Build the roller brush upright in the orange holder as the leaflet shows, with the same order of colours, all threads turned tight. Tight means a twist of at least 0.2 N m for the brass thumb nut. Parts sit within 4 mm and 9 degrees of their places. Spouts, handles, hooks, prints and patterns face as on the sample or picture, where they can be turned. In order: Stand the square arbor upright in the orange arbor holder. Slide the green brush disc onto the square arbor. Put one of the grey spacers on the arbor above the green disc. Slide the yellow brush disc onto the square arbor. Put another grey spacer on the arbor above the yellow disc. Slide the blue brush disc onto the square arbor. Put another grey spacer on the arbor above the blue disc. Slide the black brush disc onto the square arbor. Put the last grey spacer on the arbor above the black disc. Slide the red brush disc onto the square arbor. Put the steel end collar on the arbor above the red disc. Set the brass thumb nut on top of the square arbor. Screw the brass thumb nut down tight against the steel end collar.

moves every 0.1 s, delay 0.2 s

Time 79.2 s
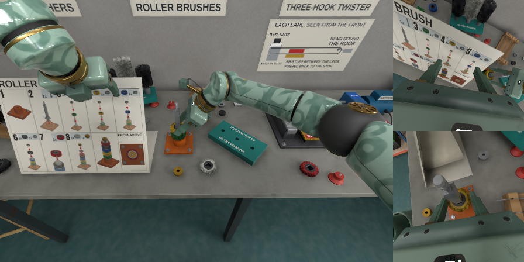C546 R484610358437577503505500600061e566555303 L439567343487582556597500523076e387503273 E500546

R503495499
R508489499
R513483499
R517478498
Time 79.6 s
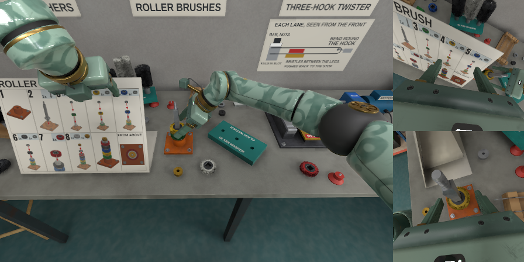C546 R485609358437578503505500600075e567555303 L439567343487582556597500523076e387503273 E500546

R517478498
R514483498
R508489499
R503494499
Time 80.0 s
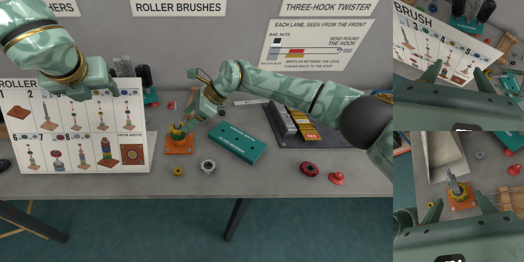C546 R491601357437578503505500600075e574550303 L439567343487582556597500523076e387503273 E500546

hold
hold
hold
R501499500
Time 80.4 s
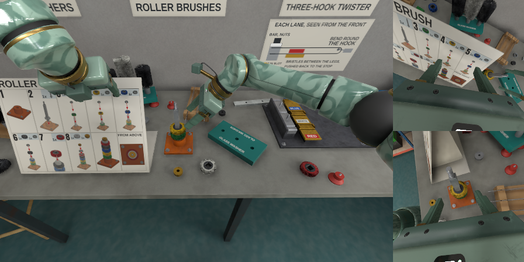C546 R493598357437578503505500600075e576549303 L439567343487582556597500523076e387503273 E500546

Re503499501 L500498499e500501499
R500498499e504500503 Le500503499
Re505504503 Le499506499
R500498499501500500500e506506504 L500498500e498508499
Re507507505 Le498511499
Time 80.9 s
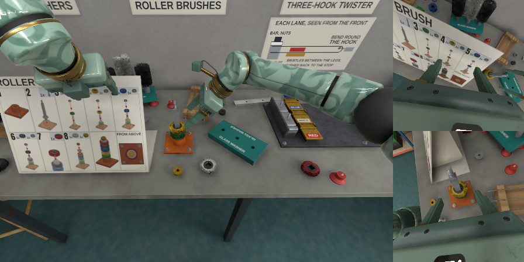C546 R494596356437578503505501600075e577546302 L439564342487582556597500523076e387502272 E500546

Re506508506 Le498512498
Re506509506 Le499512498
Re506509507 L501498499e499512498
Re506510507 Le499514499
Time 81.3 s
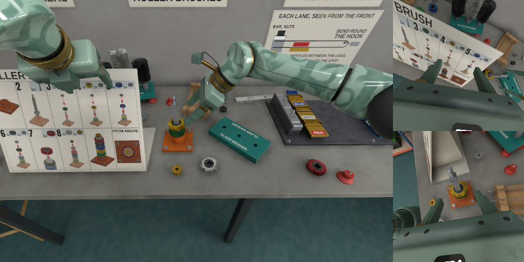C546 R494587352437578504505500600075e581542301 L439556339487582556597500523076e386499267 E500546

Re505510507 L500499499e499515499
Re504509506 L500500500e499513499
R500500499e503509506 L500500499e499512500
Re503508505 Le499510500
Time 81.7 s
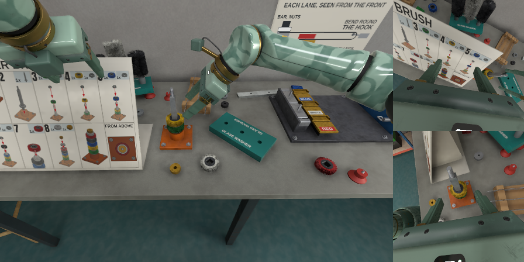C546 R494579348437578504505500600075e583537299 L439547334487582556597500523076e386496263 E500546

Re502506504 L500500499e500508500
R500500499 L500500500e500506500
hold
hold
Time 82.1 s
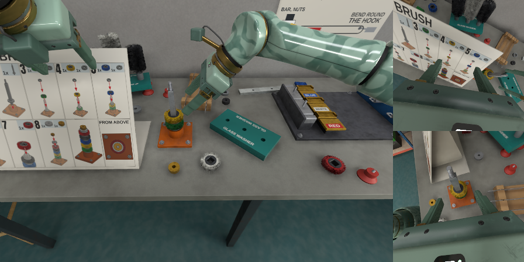C546 R494573345437578504506500600075e584534298 L439541331487582556597500523076e385494259 E500546

hold
hold
hold
hold
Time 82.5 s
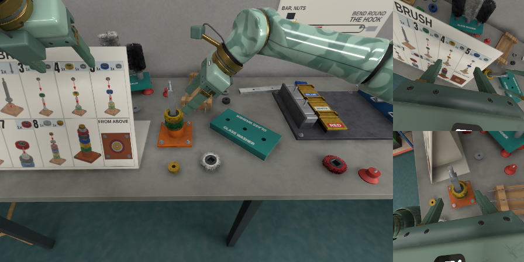C546 R494572345437578504505499600075e584534298 L439541331487582556597500523076e385494259 E500546

R512500501500503500500 L510493502500506500500e501503505
R526499504499508500500 L521484504500513500505e503505510
R541499507499512500500 L533475507499520500500e506506515
R550499508500515500497 L540470510499526500500e510507521
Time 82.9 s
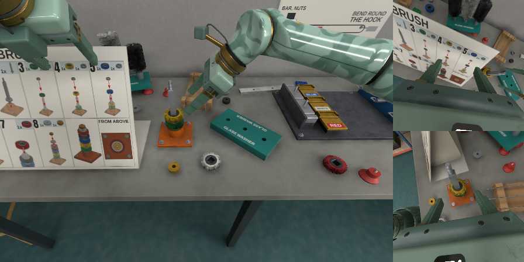C546 R497572345437578506509500600075e586534297 L442539332490582556599500517077e386494260 E500546

R554499508500516500500 L544474516500528501500e516505524
R555499508500517500500 L543483523500528500500e521502525
R556500509500517500500 L539497532500525500500
R555499509500516500500 L534509538500522500503
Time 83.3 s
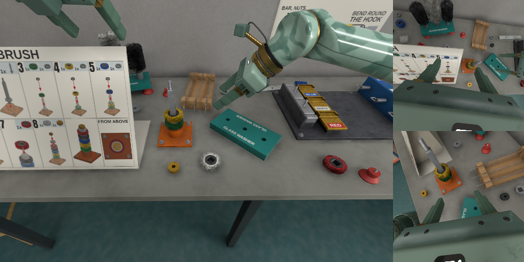C546 R519572348440578520531500595072e602534290 L459528337511583555598501479081e391496268 E500546

R555499508499516500500 L530518541500519500500
R555499509499517500497 L527521542501518500500
R556498508500517499500 L526521541501517500500
R556498508500517499500 L524520539501516500500
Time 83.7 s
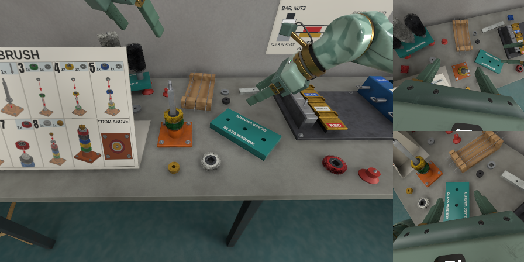C546 R546572353448578535557501582069e618535276 L475534356529584546584501446084e405503284 E500546

R556499508500516500500 L519516530501512500500
R556499508500516500500 L512511520501508500500
R556499507500517500500 L506505510501504500500
R556498507500517499497 L502501504
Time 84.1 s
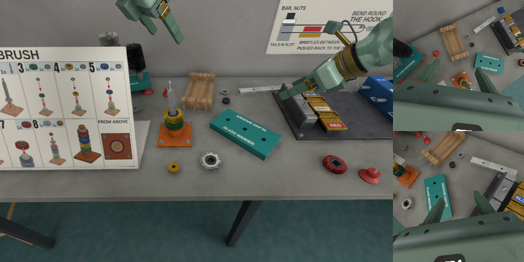C546 R567572356457578546573501568069e624535268 L483541368537584540573500432084e414508291 E500546

R556499507500517499500 L500500501500500500500
R556499507500517500500e507497487
R556499507500517500500
R557498507500517500500
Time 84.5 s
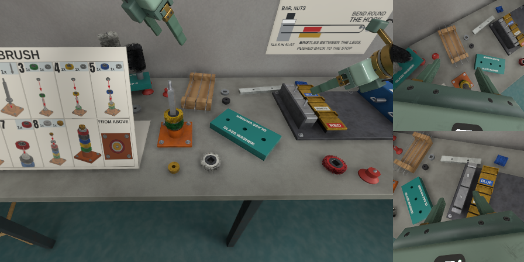C546 R592572359470578555588500547066e628536261 L484542370538584539571500430084e418510293 E500546

R557499507500517500500
R557499506500517499497
R556498506500517499497
R553498506500516500500
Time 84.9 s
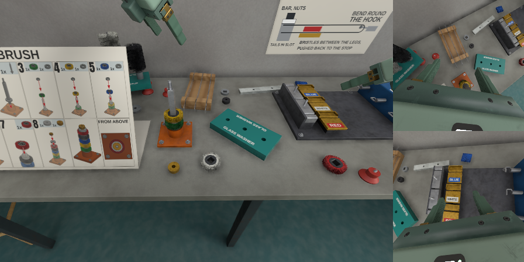C546 R620571362487578561598501520063e630535257 L484542370538584539572500430084e418510293 E500546

R541499504500512500500
R527499503500508499500
R514499502501505499500 L500499499
R505499501
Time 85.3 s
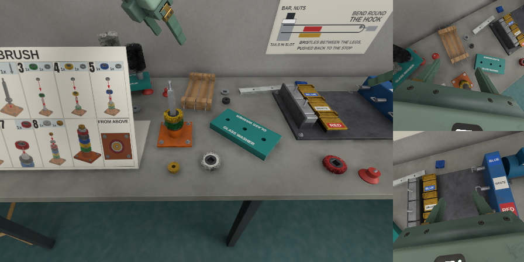C546 R637571364497578562600501503063e630535258 L484542370538584539572500430084e418510293 E500546

hold
R500499499
hold
hold
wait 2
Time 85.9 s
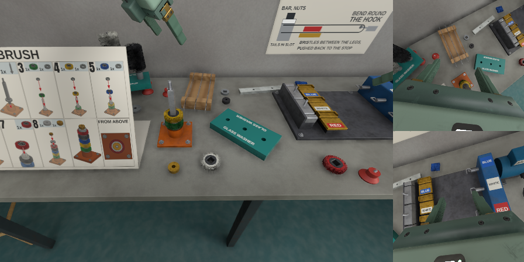C546 R640571364500578563600500500063e629535259 L484541370538584539572500430084e418510293 E500546

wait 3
B500501500
B502506500
R499498499 B504512500
R498498500 B507518500
B509524500
B510530500
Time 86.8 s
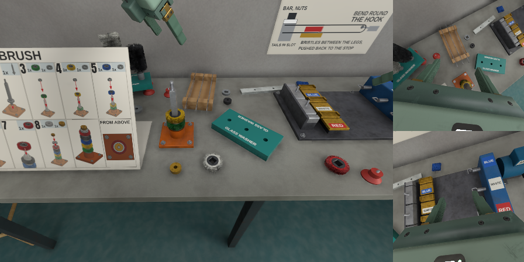C546 R640571365500578563600500500063e629535259 L484541370538584539572501430084e417510293 E500546

B512535500
B514540500
B516544500
B517548500
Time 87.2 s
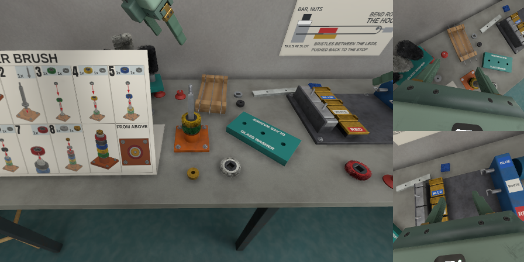C546 R640571365500578563600500500063e627535260 L484541370538584539572501430084e415510294 E500546

B518552500
B519555500
B519556500
B520557500
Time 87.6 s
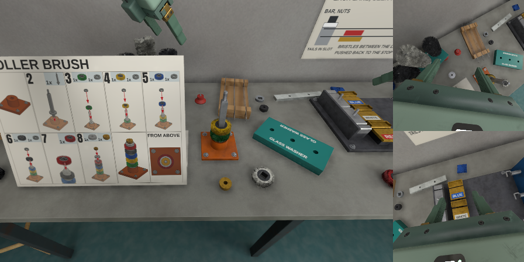C546 R640571365500578563600500500063e626535260 L484541370538584539572501430084e415510294 E500546

B520558500
B520558500
B520557500
B520556500
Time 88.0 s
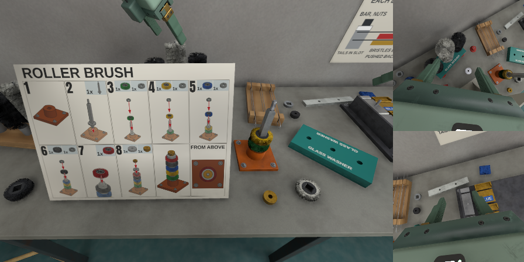C546 R640571365500578563600500500063e629535259 L484541370538584539572500430084e418510293 E500546

B519554500
B518551500
B516548500
B515544500
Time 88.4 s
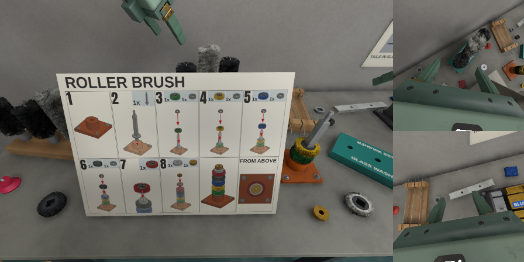C546 R640571364500578563600500500063e630535259 L484542370538584539572500430084e418510293 E500546

B514540500
B512534500
B510529500
B508524500
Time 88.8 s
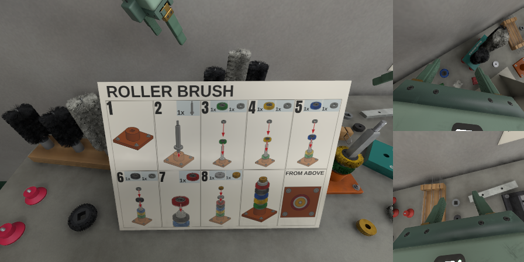C546 R640571364500578563600500500063e628535259 L484541370538584539572500430084e416510294 E500546

B506518500
B504511500
B502505500
hold
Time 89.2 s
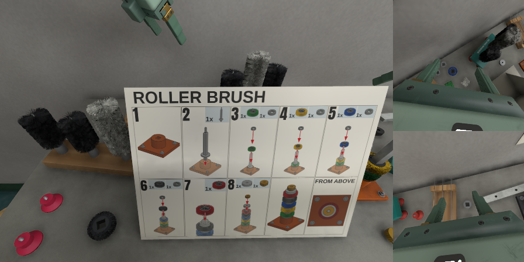C546 R640570364500578563600500500063e630535259 L484542370538584539572500430084e418510293 E500546

hold
hold
hold
R504509498 L500509499500503500500
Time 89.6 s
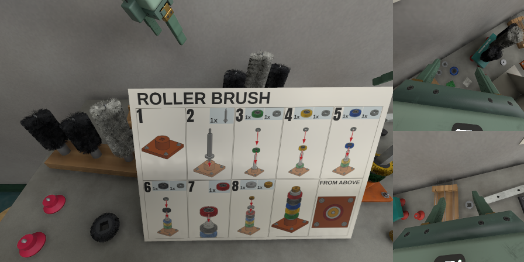C546 R640571365500578563600500500063e629535259 L484541370538584539572500430084e418510293 E500546

R508520497 L500520498500507500500
R513531497 L501533498500511500500
R515536497 L501542498500514501500
R513530496500501500500 L501547497499515501500
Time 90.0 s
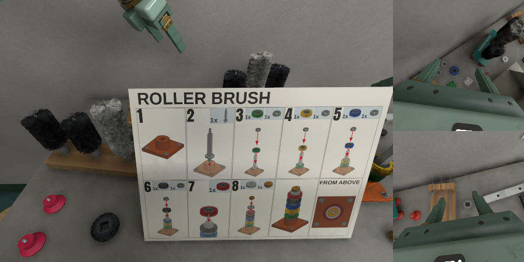C546 R642577364500578563600500500063e630537259 L484548370540584537567500425084e416512294 E500546

R509520497 L501547496499516500500
R505510498 L500546496500515500500
R501504499 L500543497500514501500
L500533497500511501500
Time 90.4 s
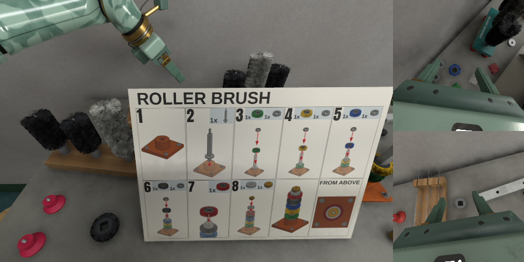C546 R647588363500578563600500499063e630541258 L485568369547584525548500412084e414524297 E500546

L500521498500507500500
L500510499500504500500
L500504499
hold
